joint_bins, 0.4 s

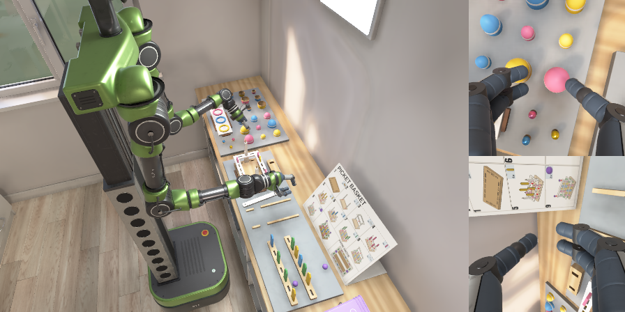R joints -1 -15 102 75 -5 102, 571 -195 976, 71 5 -70, -69 -11 -71, 22, tips 0 -20 145, 12 19 147, -12 19 147. L joints 27 0 92 40 -82 57, 530 367 904, 45 18 -87, 16 -98 -12, 43, tips 0 31 145, 12 -30 146, -12 -29 146. Torso joints 769. Base. Camera 178 -983 2070, 13 69 -71, 96 -26 -7

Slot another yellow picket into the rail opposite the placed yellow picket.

177 136 140 51 55 186 44 128 128 128 128 128 128 128 128 128 128 128 128 128 128 128 88 128 128 128 128 128 128 128 128 128 128 128 128 128
